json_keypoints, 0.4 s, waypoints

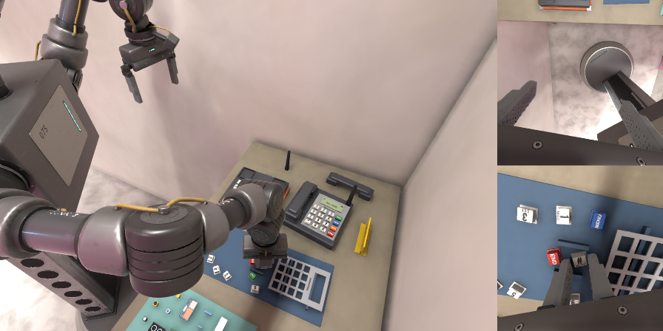R 591 -291 26, 0 0 -100, 98 -19 0, 22. L 376 71 394, 0 0 -100, -76 -65 0, 110. Base. Camera 495 -614 754, 12 69 -71, 98 -19 -1
{"right": {"points": [591.0, -290.9, 146.0, 570.4, -287.2, 25.9, 612.0, -295.2, 26.0]}, "left": {"points": [375.8, 70.4, 514.3, 326.4, 28.3, 394.2, 425.0, 113.1, 394.3]}, "base": [0.0, 0.0, 0.000]}

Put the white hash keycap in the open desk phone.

{"right": {"points": [591.3, -291.2, 141.9, 575.3, -288.2, 21.9, 607.6, -294.5, 21.9]}, "left": {"points": [375.7, 70.0, 514.4, 326.6, 27.5, 394.3, 424.3, 113.2, 394.4]}}
